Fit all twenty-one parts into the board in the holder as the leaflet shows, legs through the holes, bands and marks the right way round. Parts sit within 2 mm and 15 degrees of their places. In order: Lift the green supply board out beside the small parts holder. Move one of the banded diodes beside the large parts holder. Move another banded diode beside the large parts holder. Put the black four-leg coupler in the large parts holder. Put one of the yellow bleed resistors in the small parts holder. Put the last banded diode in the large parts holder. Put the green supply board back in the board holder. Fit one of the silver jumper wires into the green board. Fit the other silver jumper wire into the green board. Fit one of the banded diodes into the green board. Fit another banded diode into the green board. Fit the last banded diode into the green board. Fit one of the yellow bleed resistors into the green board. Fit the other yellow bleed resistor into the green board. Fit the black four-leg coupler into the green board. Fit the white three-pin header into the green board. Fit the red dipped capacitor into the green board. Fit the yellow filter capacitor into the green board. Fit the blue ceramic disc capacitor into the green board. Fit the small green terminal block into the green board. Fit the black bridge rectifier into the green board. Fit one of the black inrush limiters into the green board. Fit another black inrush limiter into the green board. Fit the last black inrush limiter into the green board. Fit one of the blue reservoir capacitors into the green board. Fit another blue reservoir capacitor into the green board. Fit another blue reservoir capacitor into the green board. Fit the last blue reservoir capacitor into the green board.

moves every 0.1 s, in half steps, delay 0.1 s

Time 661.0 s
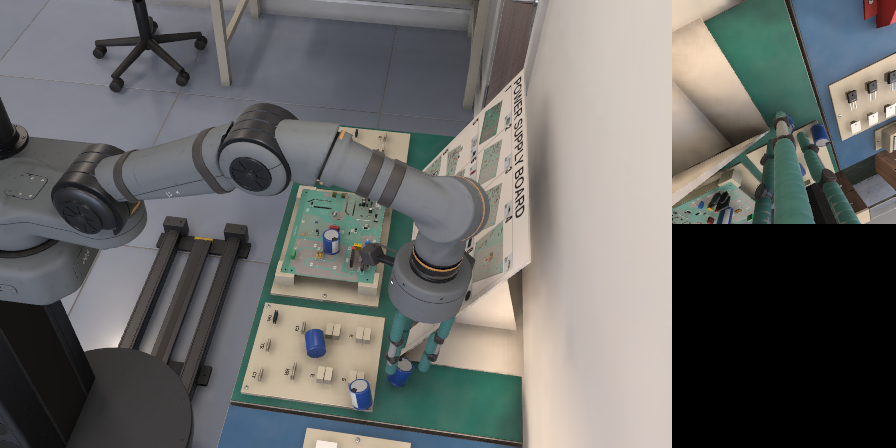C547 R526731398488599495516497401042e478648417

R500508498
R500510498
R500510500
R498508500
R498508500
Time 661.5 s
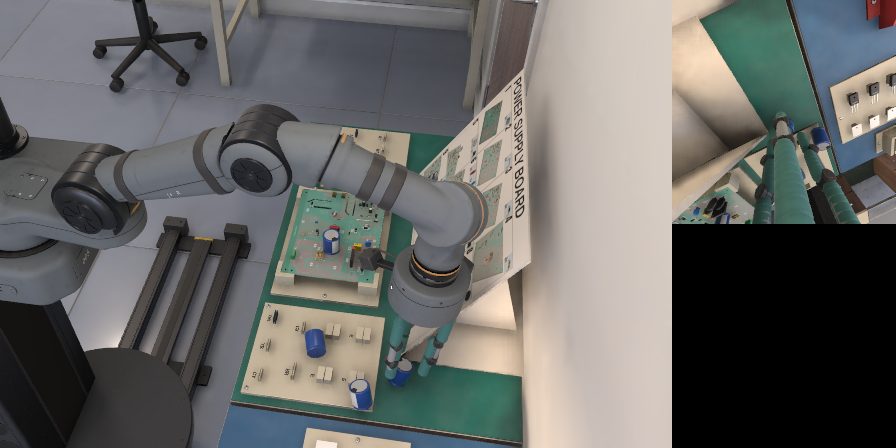C547 R525733398488599494517496402042e478648417

R500506500
R500504500
hold
hold
R500500500500500500484
hold
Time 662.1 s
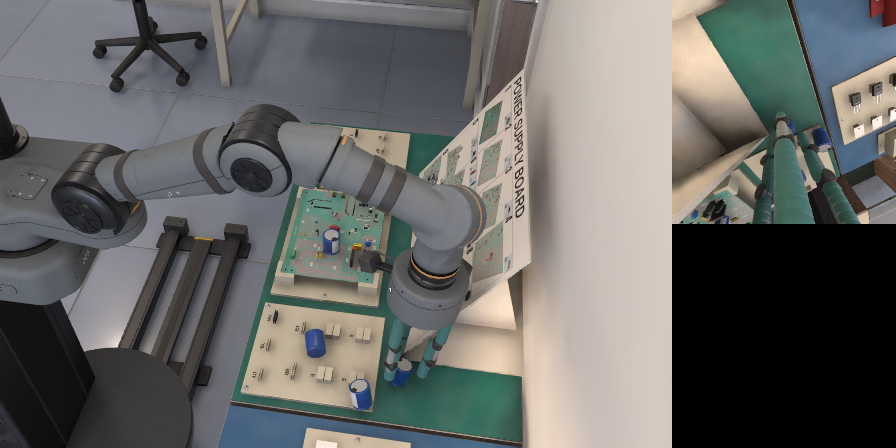C547 R525734397488599494517496402042e478648417

hold
hold
hold
hold
R500500500500500500495
hold
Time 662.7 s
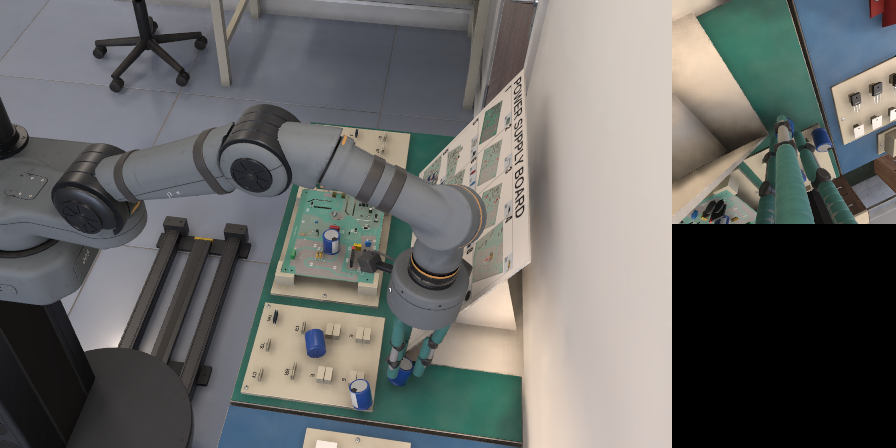C547 R525734397488599494517496401029e478648417

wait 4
R500498498
R498496498
R496494499
R496494499
R498494498
R498492500
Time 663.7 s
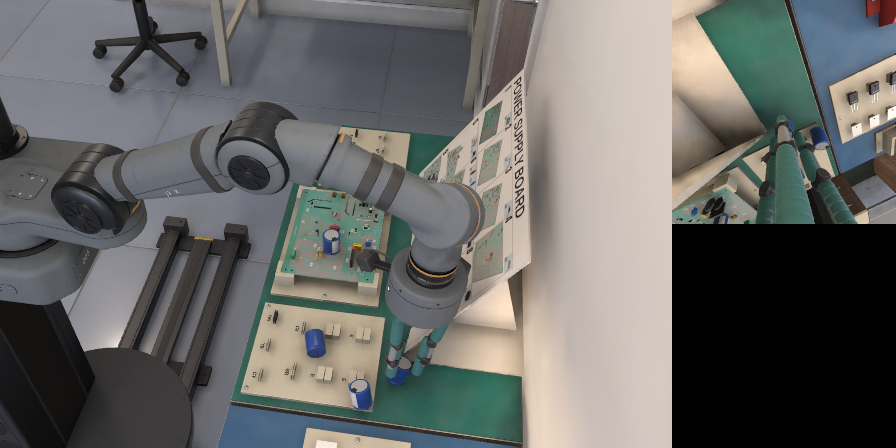C547 R524733397488599494517496402029e477647417

R500484500500504500500
R500474502500508500500
R498466502498512500500
R499460504498518500500
R497458506498524500500
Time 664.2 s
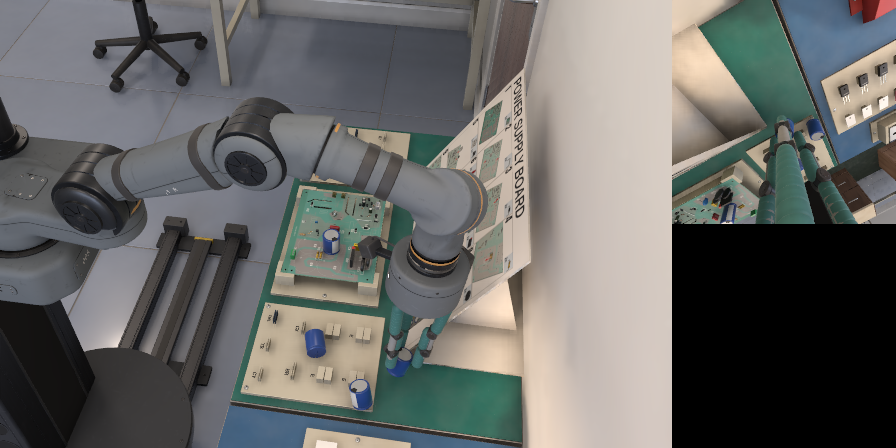C547 R524726397488599494510496401029e477646417

R495460509496528501500
R494466513496532499500
R492472517496534499500
R490478517496536501500
R490486517496536501500
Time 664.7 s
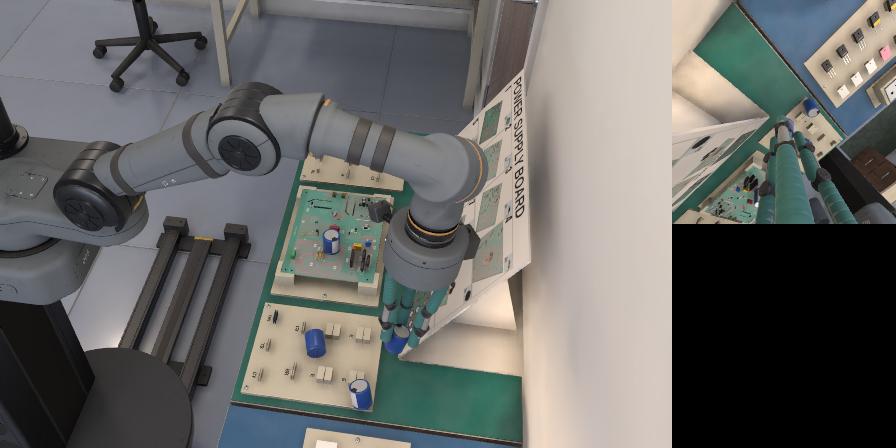C547 R523717401488599494480492402029e475642420

R491492519496536499500
R489496520496534499500
R489498520496534499500
R489500520496536499500
R489500522496536501500
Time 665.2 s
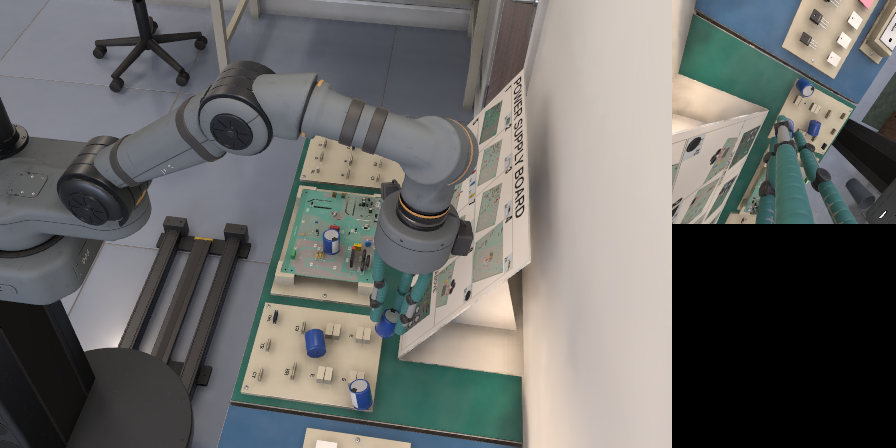C547 R520715406487599495448489415029e472638424

R489500522496534501500
R489500522494536499500
R489500522494536499500
R489500524496534499500
R489500522496536499500
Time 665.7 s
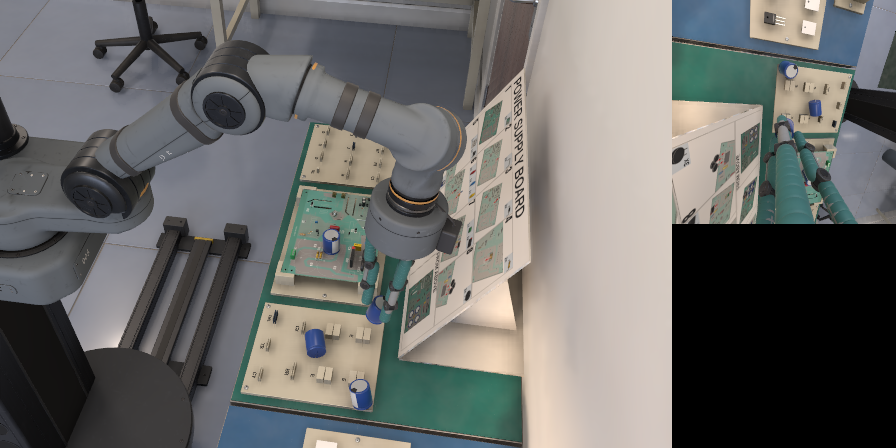C547 R517715412486599494422486439029e470634429

R487498522496536499500
R487498524496534501500
R487500524494534501500
R489500524494536499500
R489500522494536499500
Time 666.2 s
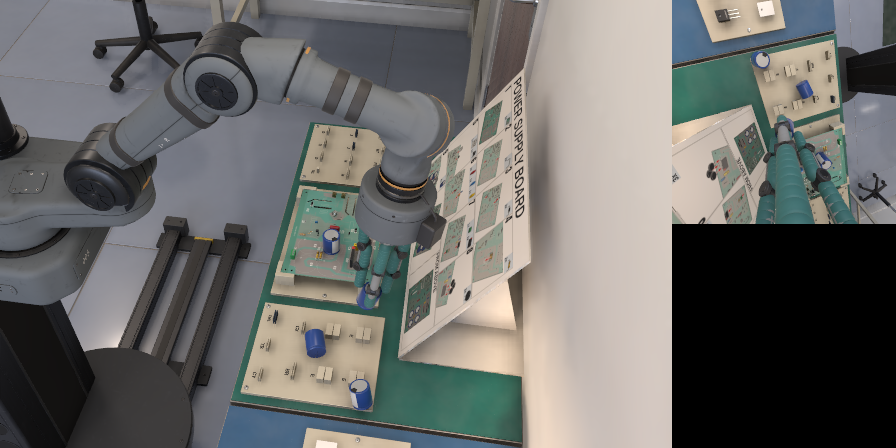C547 R513715418485599495406484469029e467631434

R487500522496536499500
R489500524496536499500
R487498524496536499500
R487500524494534501500
R489500524494534501500
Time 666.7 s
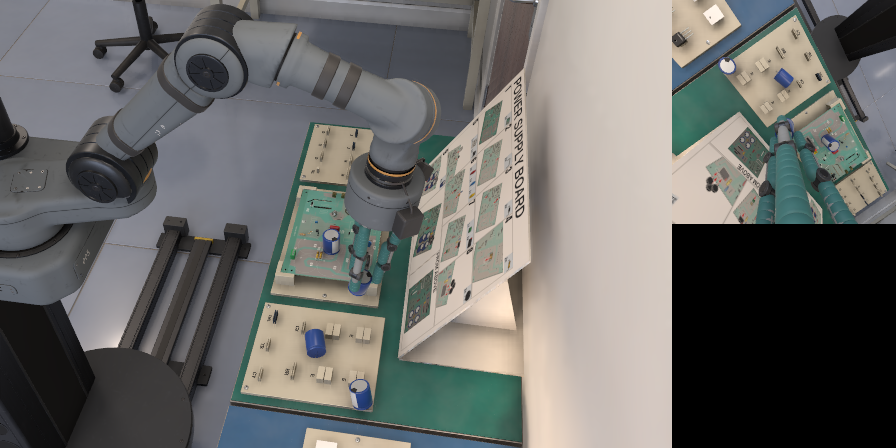C547 R509715424485599495401485504029e464628439

R489500522494536499500
R487500522496536499500
R487500522496534499500
R489500524494534499500
R489500524494536501500
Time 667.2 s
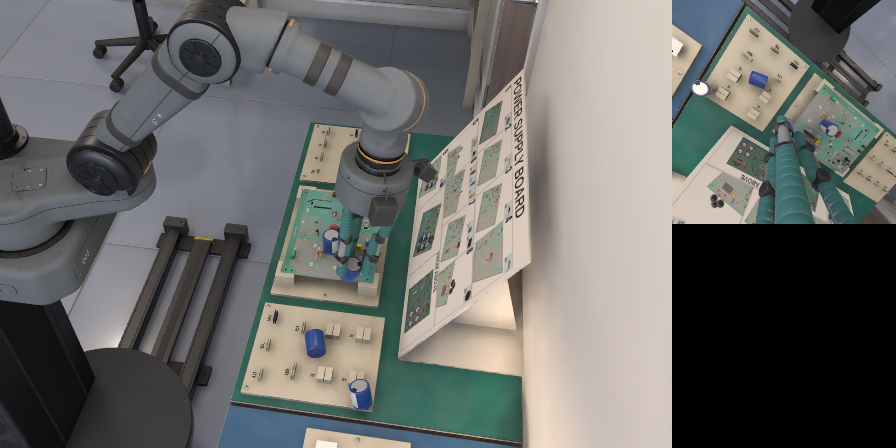C547 R506715431485599495408487537029e462626444

R489498524494536501500
R489500522494536499500
R489500522494534499500
R487500522496534499500
R489500522496536499500
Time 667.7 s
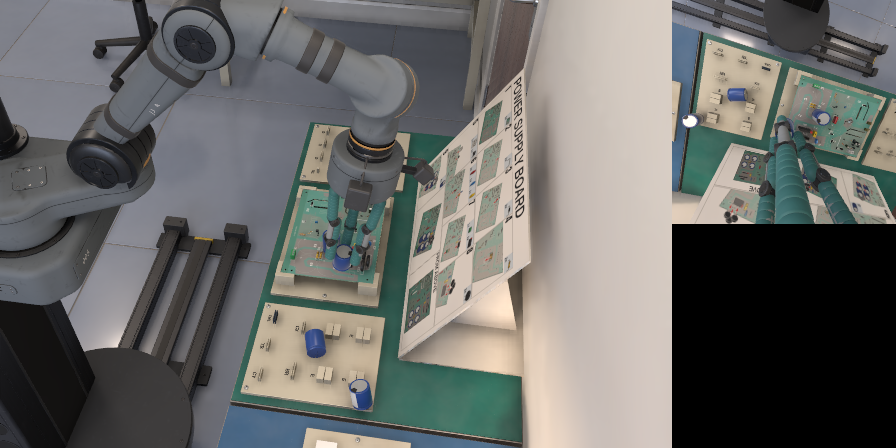C547 R503715437484599495426491566029e459625450

R489500520494536499500
R490500517494532501500
R495500511496520501500
hold
R500500500
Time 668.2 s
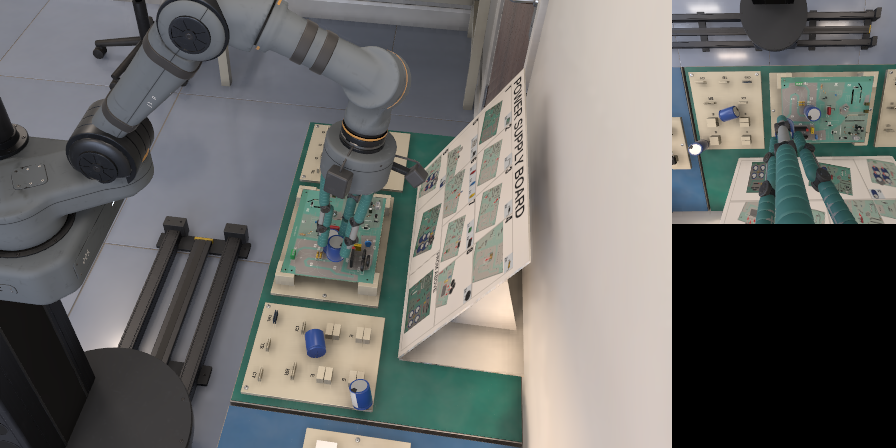C547 R501715441483598495446495584029e457624453

hold
R498500502500502500500
R495500509498516498500
R492500515496528499500
R490502517494534499500
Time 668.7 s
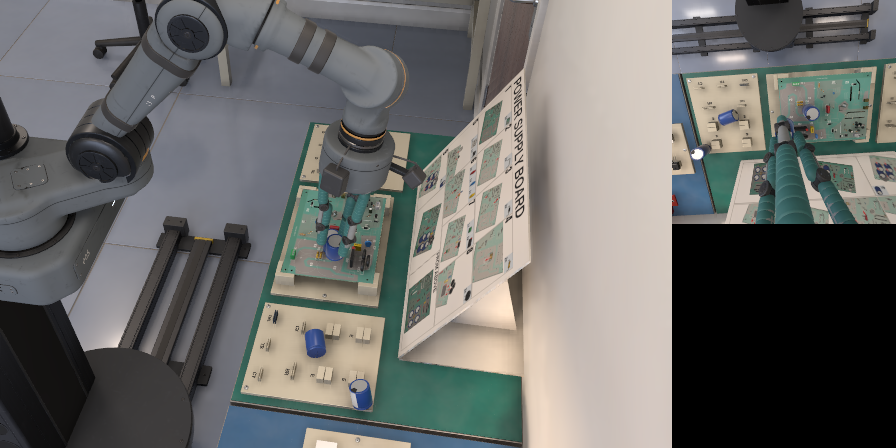C547 R500715442483598495453496588029e457624454

R492502515494534499500
R494504513494532501500
R495504511494530501500
R495506509496528499500
R497506506496524499500
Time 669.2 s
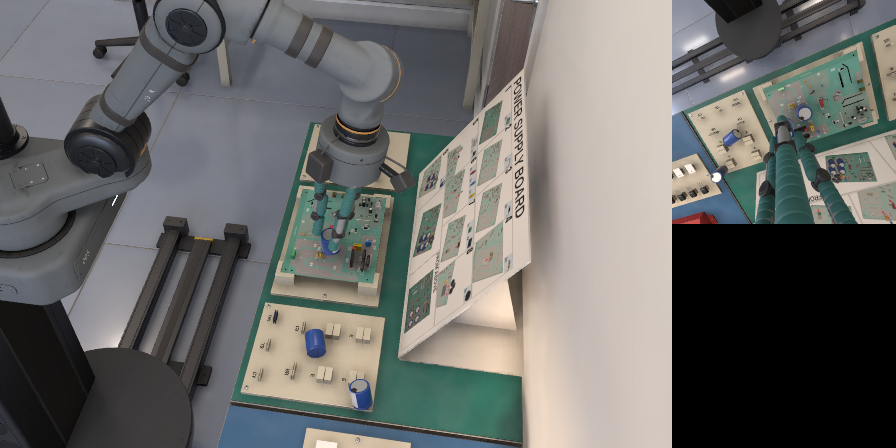C547 R498716446482598495482502598029e456624457

R498514502498518500500
R500524502498510500500
R500530500
R500530500500502498500
R500524500
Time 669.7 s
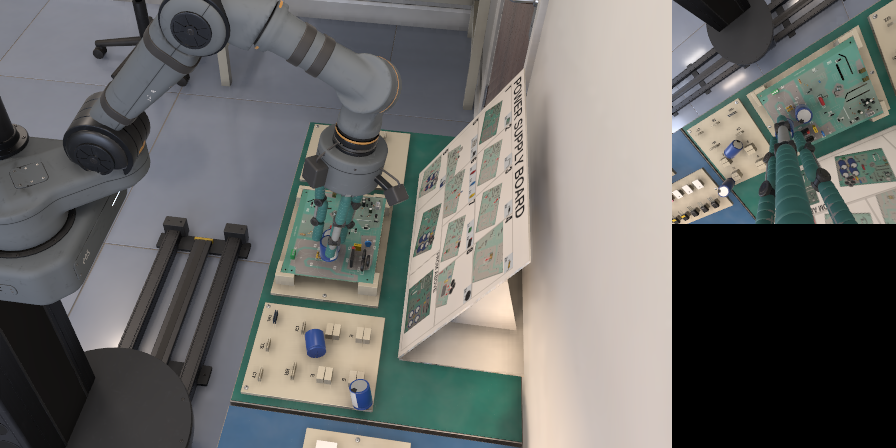C547 R497722447482598495494504600029e457625458

R500518500
hold
hold
hold
R500500500
hold
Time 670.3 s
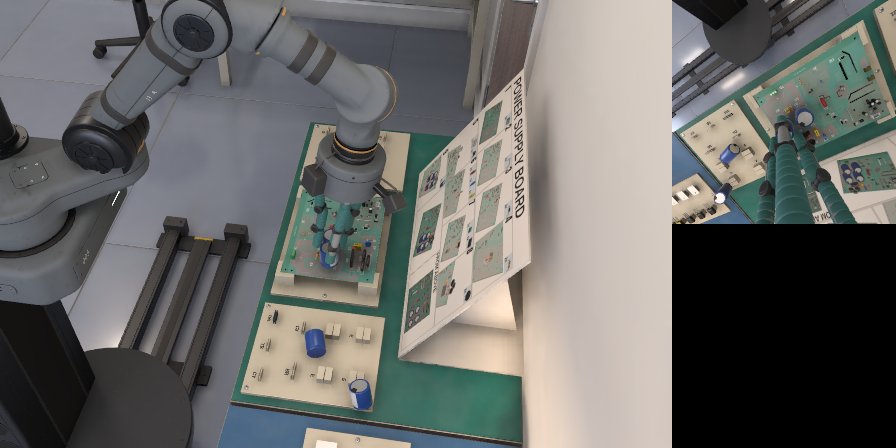C547 R497725447483598495494504600029e458626458

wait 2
R500502498494502501500
R500504498490504501500
R500506502
R500506500
hold
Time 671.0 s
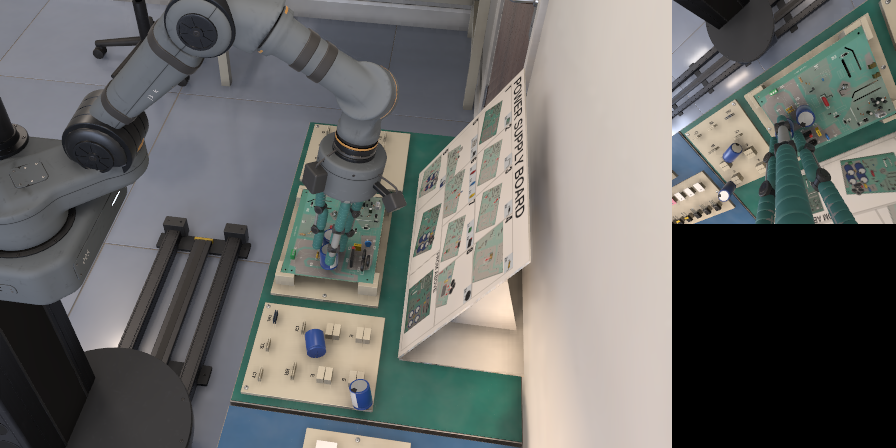C547 R497726447482598491496508600029e458627460

hold
hold
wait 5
R500502502
hold
R500502500500500502500
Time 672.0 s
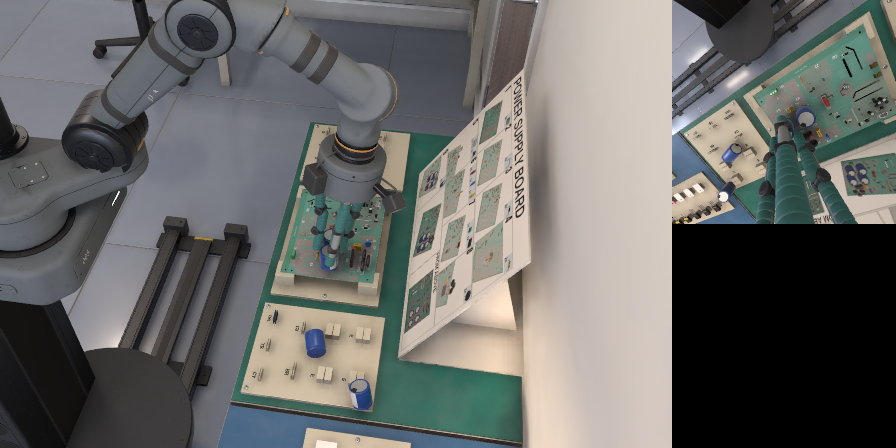C547 R497727447482598491496508600029e458627460

R500502500
R500502500
R500502500
R500502500
R500504500
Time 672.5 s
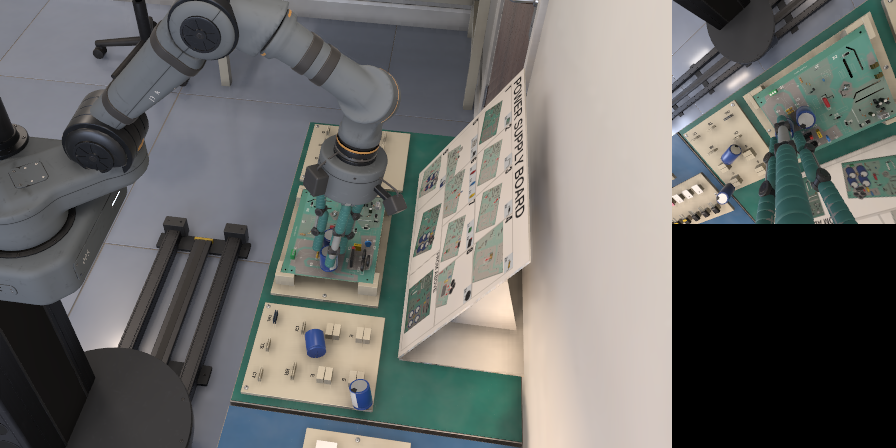C547 R497727447481598491496508600029e459628459

R500504500
hold
hold
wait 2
R500500500500500500510
R500500500500500500505
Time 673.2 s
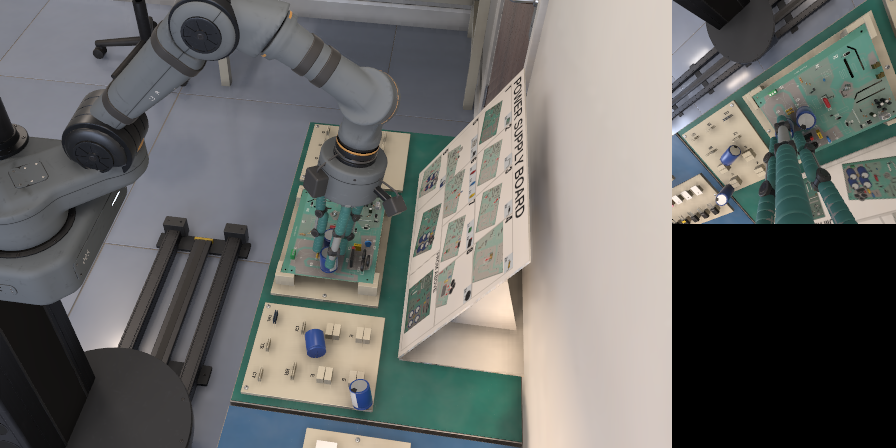C547 R497728447481598491496508600029e459628459

hold
hold
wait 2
R500498500
R500496500
R500492500
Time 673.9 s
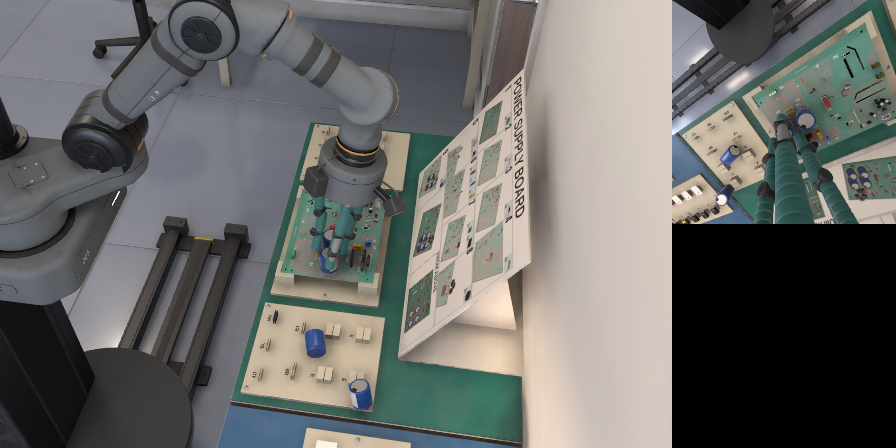C547 R497728447481598491496508600035e459628459

R500490500
R500486498500498498500
R499482496500496498500
R502484488500490498500
R504490473499484496500
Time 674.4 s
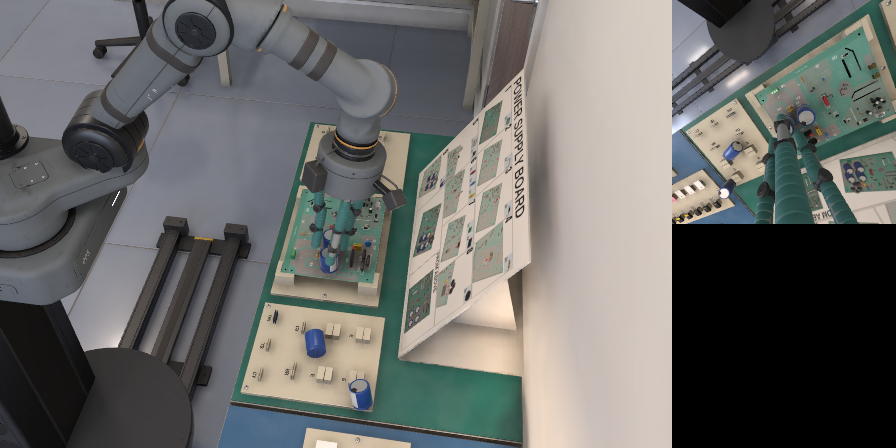C547 R497724446482598491495508600035e457626459

R508494455499478492500
R508496438499474492507
R512498424497470490500
R515500415495468491500
R514500409495468491500
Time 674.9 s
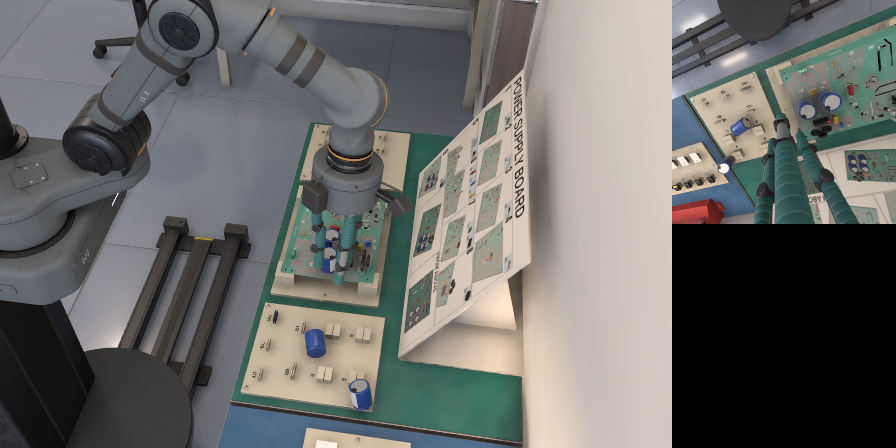C547 R500723432492599487473510596041e454624454

R514500407493468491500
R514498407493468491500
R512498412493468493500
R511500420491470493500
R512500428491474493500
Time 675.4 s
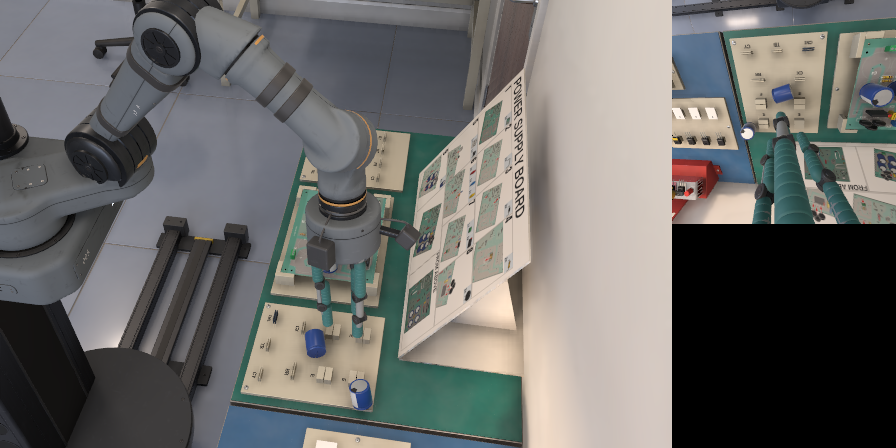C547 R504723407504598481446518582042e453623442

R510500440491476495500
R507504449491478495500
R507512461493482495500
R504518471495486497500
R504522483496488499500
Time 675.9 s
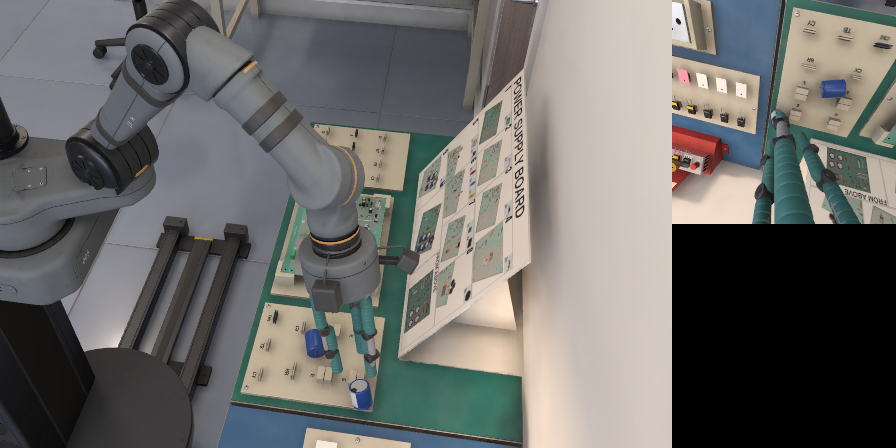C547 R507724391514596476431527567042e452623434

R503524492496492499500e506512501
R502522498498496498500
R500516502
hold
R500502498
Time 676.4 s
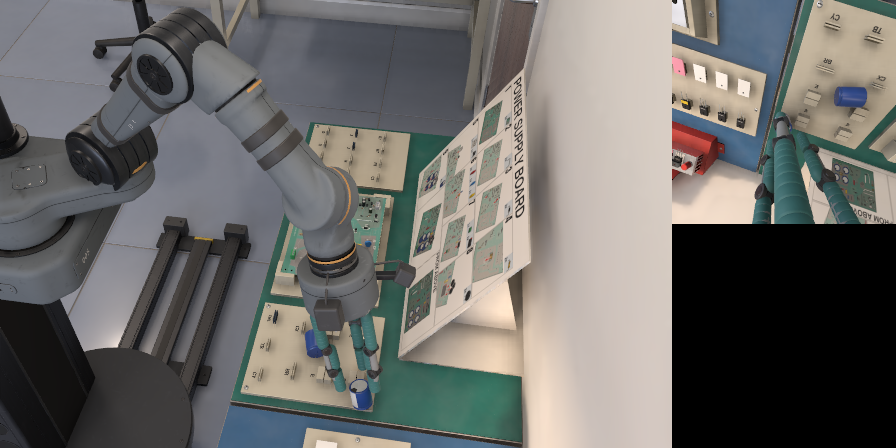C547 R508730389517595475427529562042e454626433

hold
R500500500
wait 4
R498504498
R497506496500502500500
R499508496
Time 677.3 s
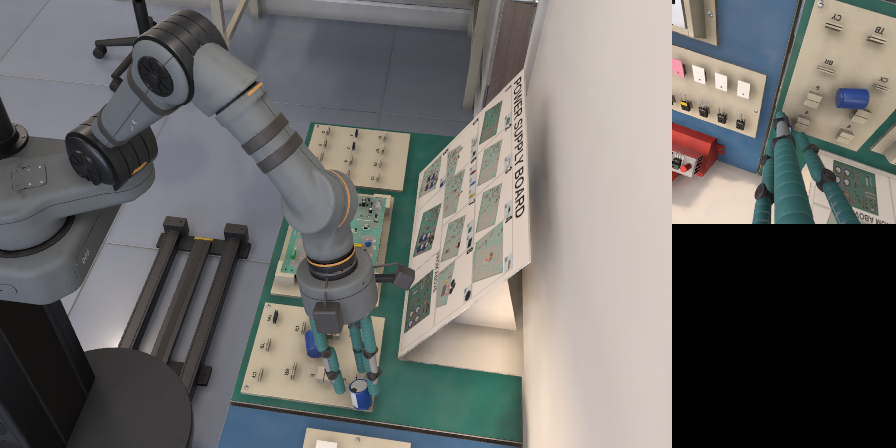C547 R508731389517595475427529562042e454626433

R501508496
R502508498
R502510498
R502510498
R502506498
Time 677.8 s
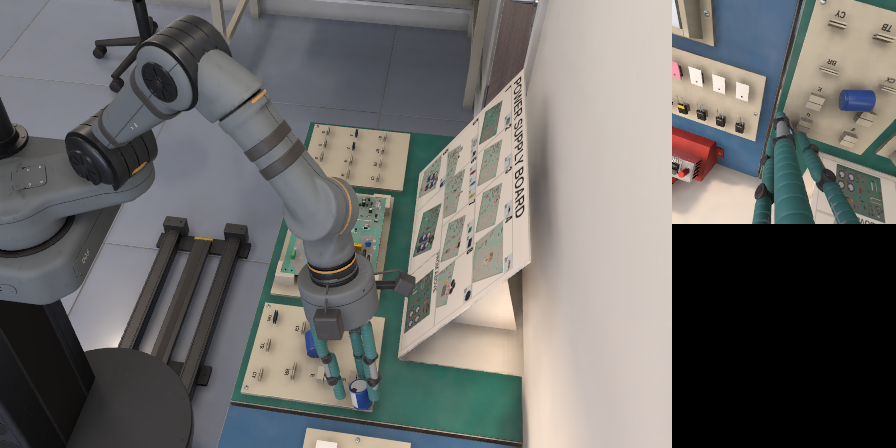C547 R508733388517595475427529562042e455627432

hold
R500500500
hold
hold
R500500500500500500484
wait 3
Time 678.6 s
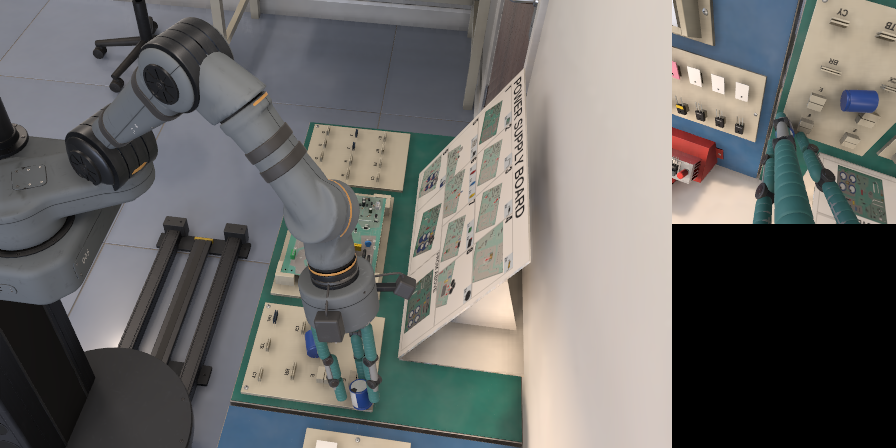C547 R508734388517595475427529562037e456628432

hold
hold
R500500500500500500496
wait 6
R502498498
R501494496
R501494496
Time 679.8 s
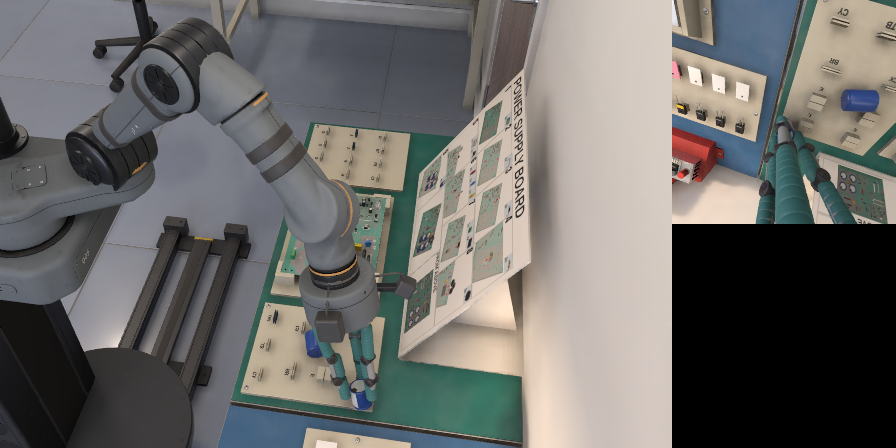C547 R508733387517595475427529562029e456628431

R502492498
R502490500
R502484500500498500500
R500476500500496502500
R499462504500494502500
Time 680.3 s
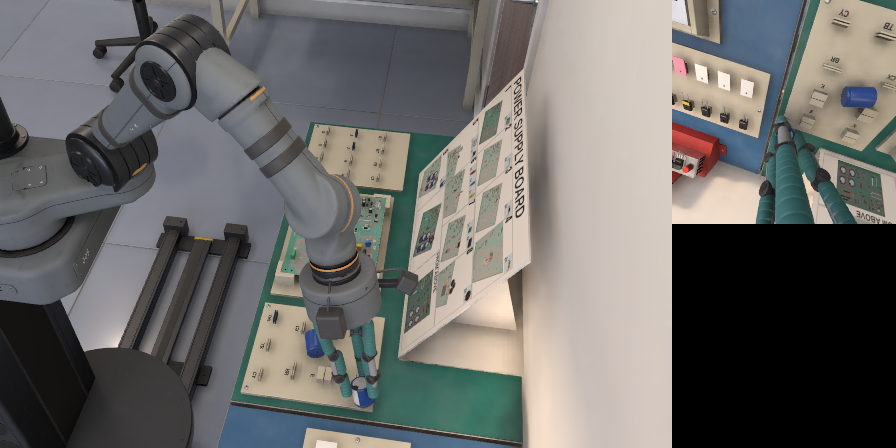C547 R509730387517595475427529561029e455627432

R495450511501490504500
R493446523501482508500
R491450536501476510500
R487468552502472512500
R482488563502470512500
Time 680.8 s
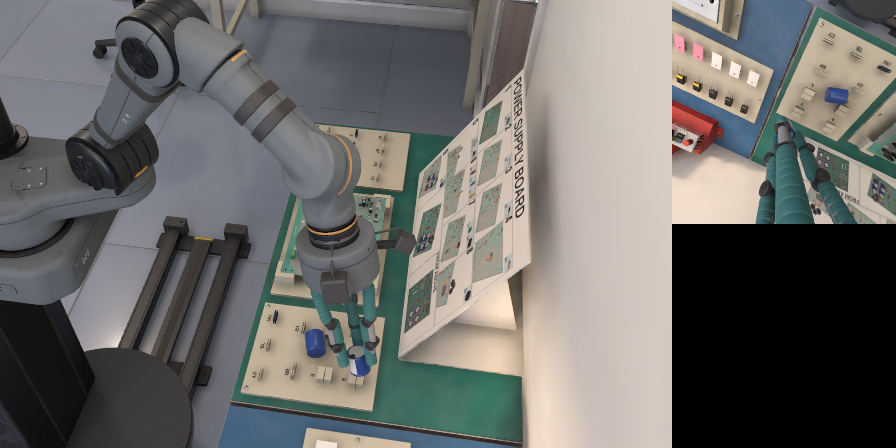C547 R507717393515596478416524549029e450621435

R481500569504468512500
R484502573504466512500
R482500575504466512500
R481500579504468512500
R481500579505468509500
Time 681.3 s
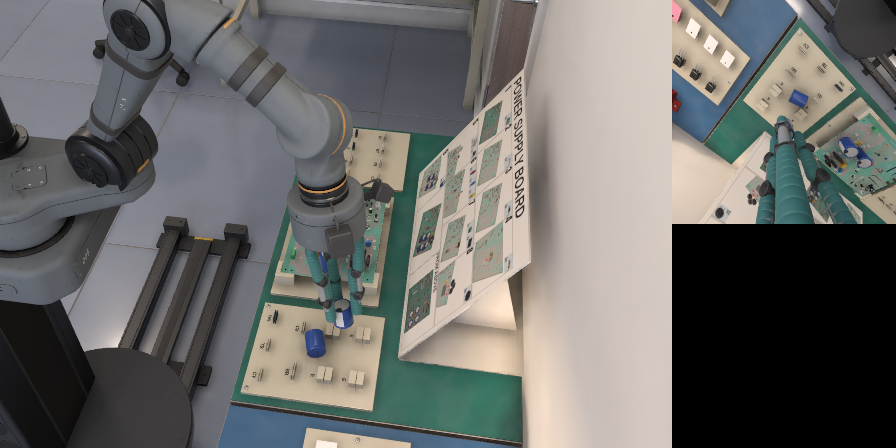C547 R501716413511598484403514520029e445617444

R478502578505468509500
R480500577505466509500
R481500579505466509500
R481500579505466509500
R480500575505466507500
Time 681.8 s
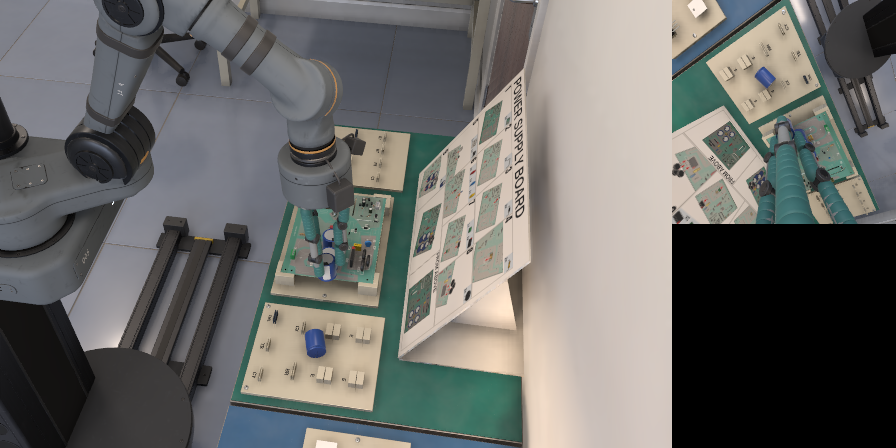C547 R495716435506599491401505489029e440615453

R482500571505468507500
R483502569507468507500
R486502560507470505500
R487502552507472505500
R489504540505476505500
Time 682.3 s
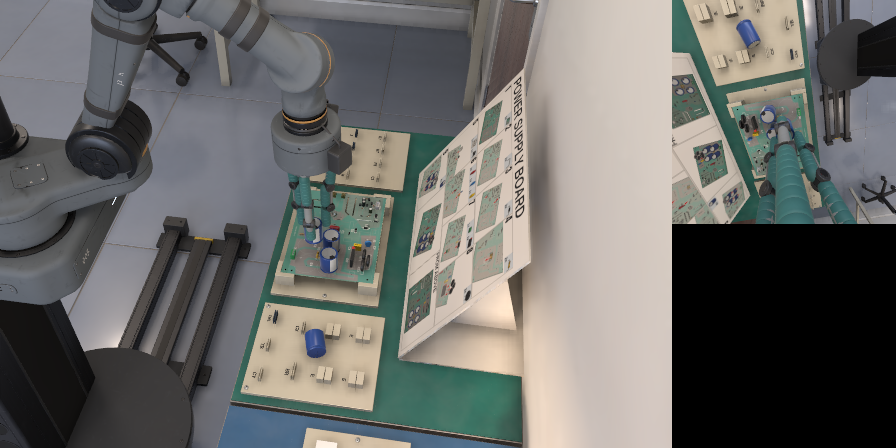C547 R490716453502600496409501459029e437613460

R494508529505480503500
R497518519504484501500
R499528508502490502500
R500532502502496502500
R500530500
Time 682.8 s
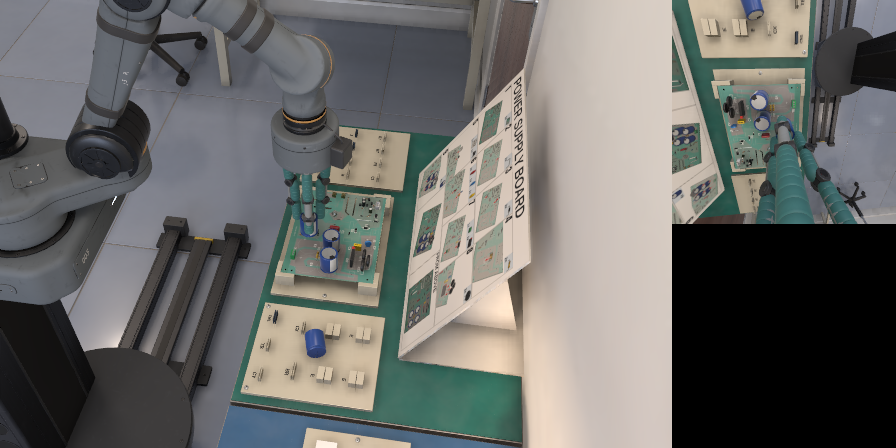C547 R488721459499600500416499446029e439614461

R500522498
R498516500
R500508500
hold
hold
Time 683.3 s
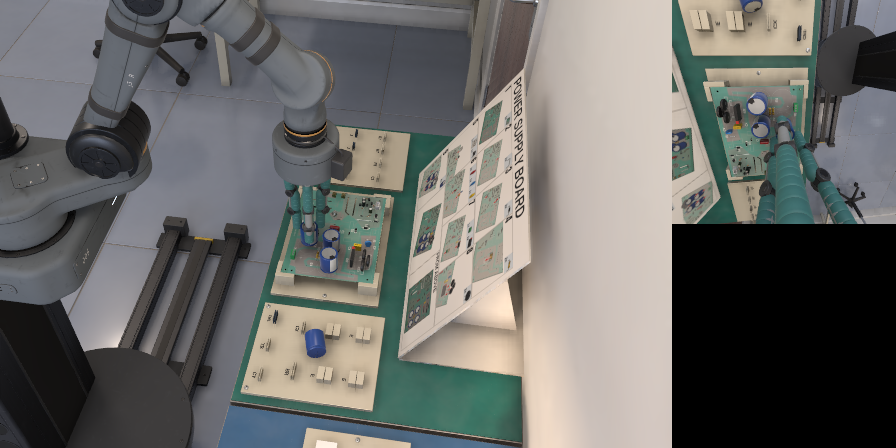C547 R488726459499600500416500446029e442616461

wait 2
R500502498
R499504496
R499504496
R500504498
hold
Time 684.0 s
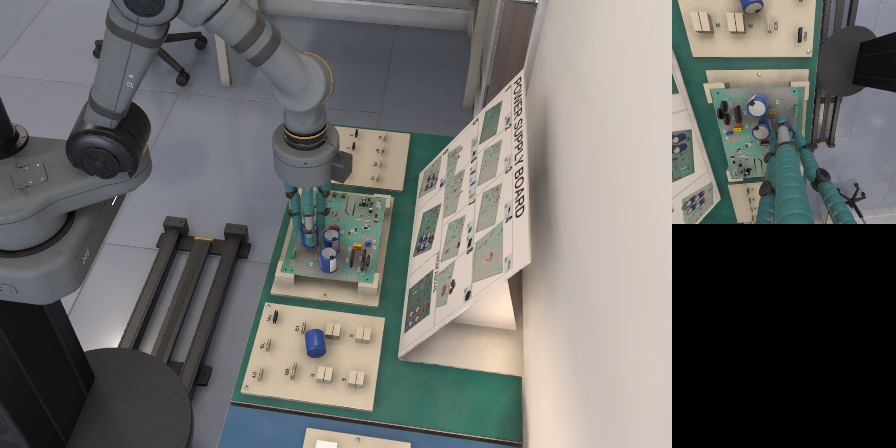C547 R488727458500600500416500446029e443616461

hold
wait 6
R500500500502500502500
hold
hold
hold
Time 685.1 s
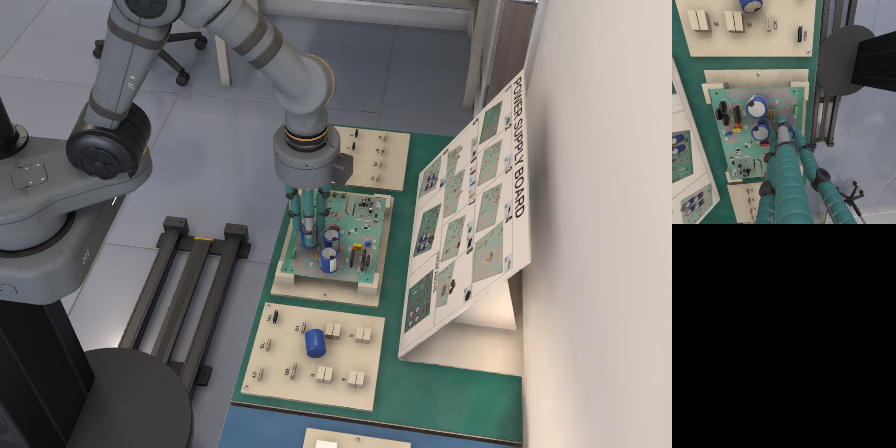C547 R488727458499600501416499446029e443616460

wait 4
R500502500
hold
R498502500
R498502500
R500502500
R500504500
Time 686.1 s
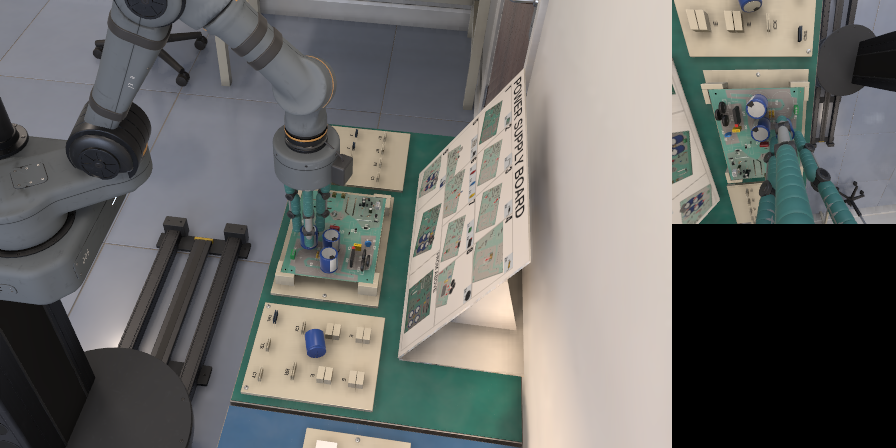C547 R488728458499600501416500446029e443616460

R500504500
hold
R500502500
hold
hold
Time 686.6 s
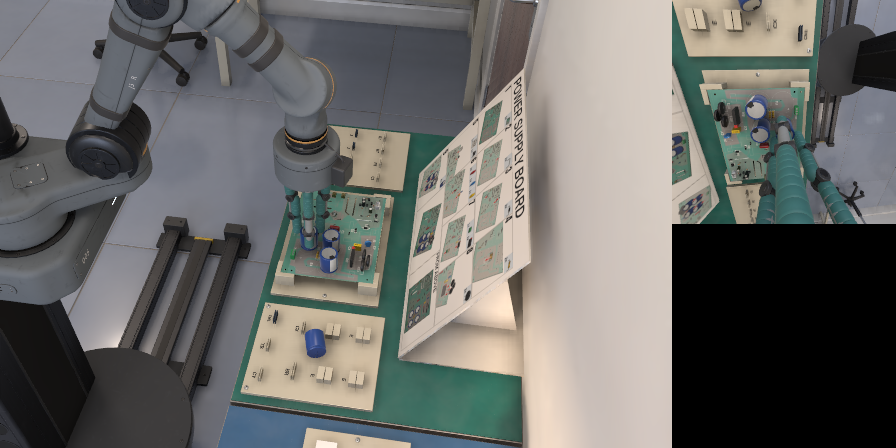C547 R488728458499600501416500446029e444616460

hold
R500500500500498500510
R500500500500498500506
R500500500500500500500
hold
hold
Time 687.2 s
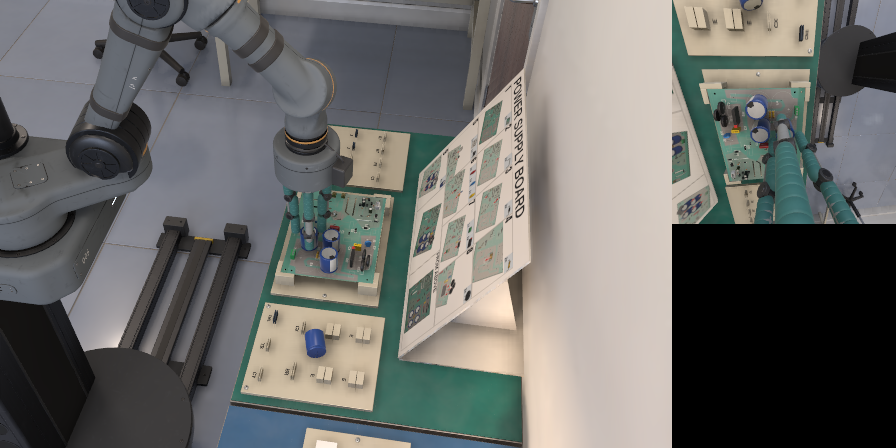C547 R488729458499600501416500445035e444616460

hold
R500496500
R500494500
R500492500
R500490500
R500484498
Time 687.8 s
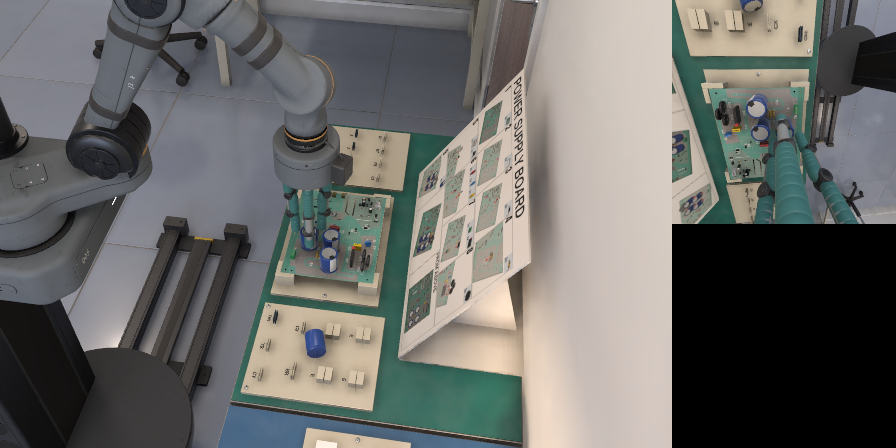C547 R488727458499600501416500445035e443616460

R501478492
R501480476500498500500
R502486457500498500510
R504492439500498500500
R504498425500496500500
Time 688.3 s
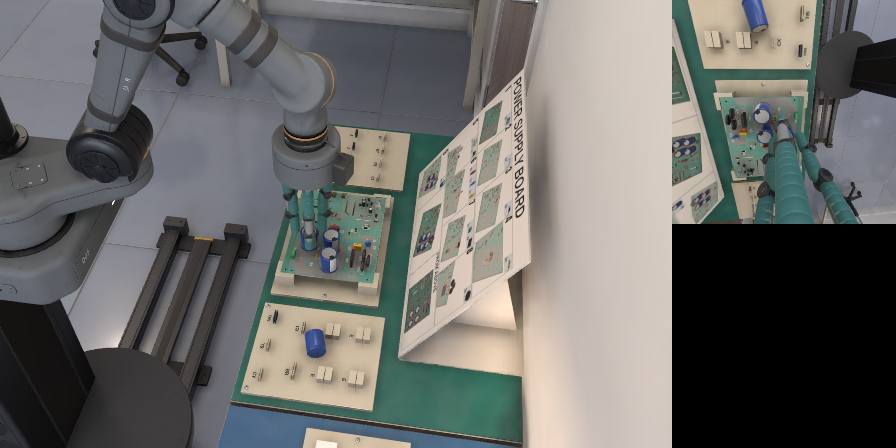C547 R489722451499600501417500444037e441615457

R504500413500496500500
R505500406498496500500
R505500406
R506502408498496500500
R506500414
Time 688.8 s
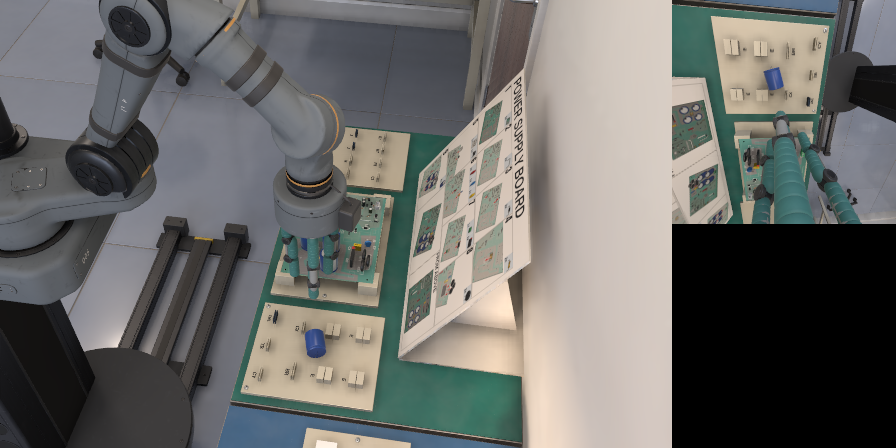C547 R491722427499600501419499441045e444616444

R506502423500496498500
R503514435
R501530449498498500500
R504538469
R502542486
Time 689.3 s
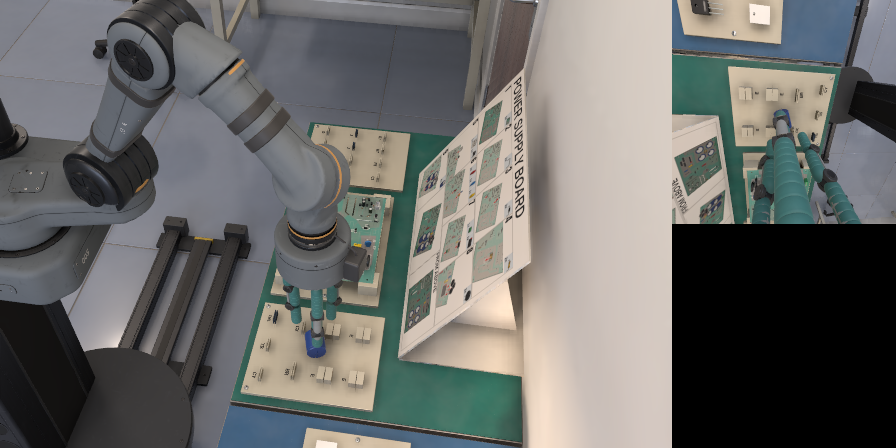C547 R492727409499600501421499439045e449619431

R499536494
R500530498
R500522500500498498500
R500516502
hold
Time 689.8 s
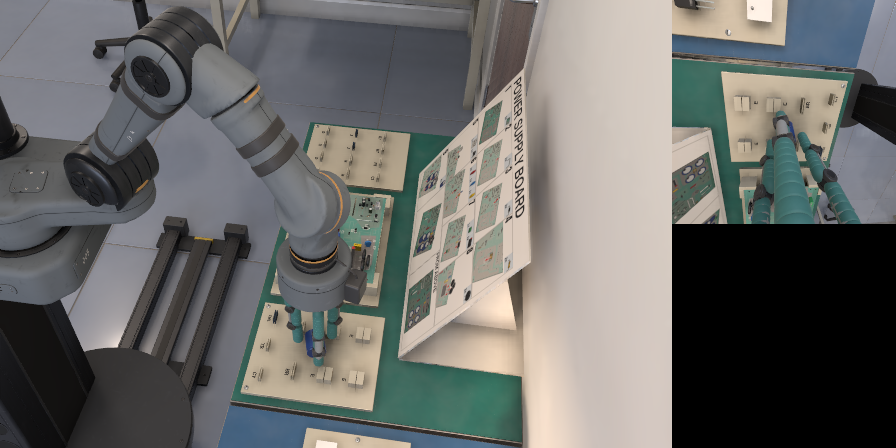C547 R492735408499600500421500439045e453622428

R500502500
hold
R500500500
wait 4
R500500498
R499502496
R500504498
R500504500
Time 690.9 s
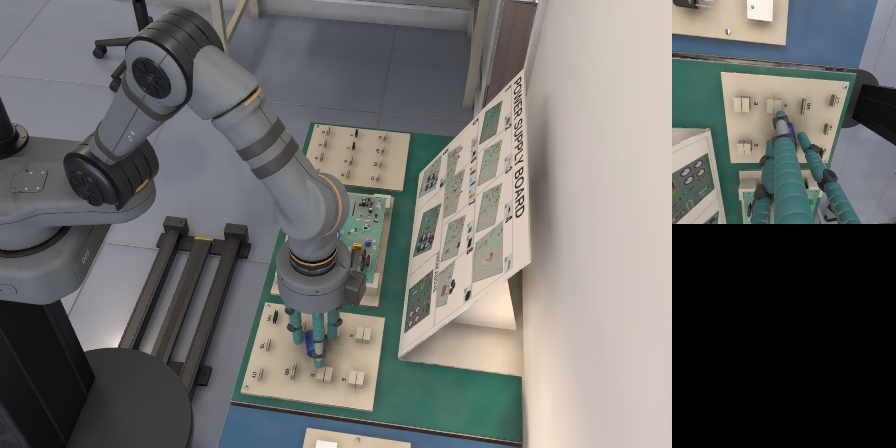C547 R492736407500600500421500438045e454622428

hold
hold
hold
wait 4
R500502498498500502500
R500502498497500505500
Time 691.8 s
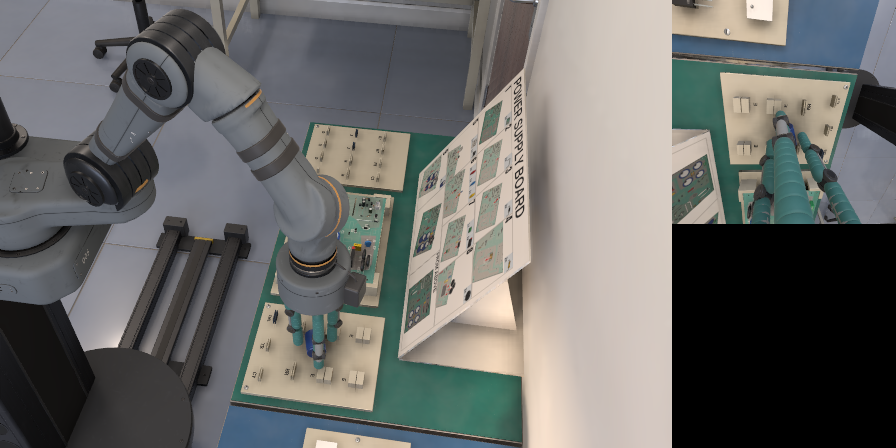C547 R492737407500600500421500438045e454623428

R500502500
hold
hold
R500504500500500500487
hold
hold
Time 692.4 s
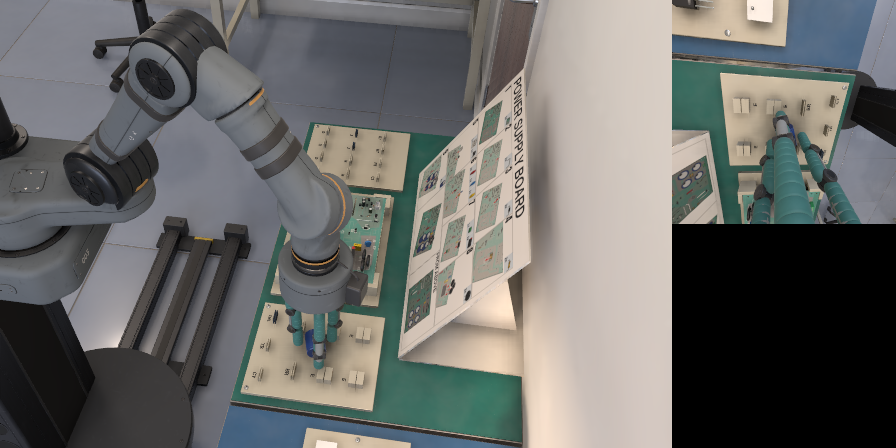C547 R492737407498600499421498438043e455623428

hold
R498502498
hold
R498502498500500502495
hold
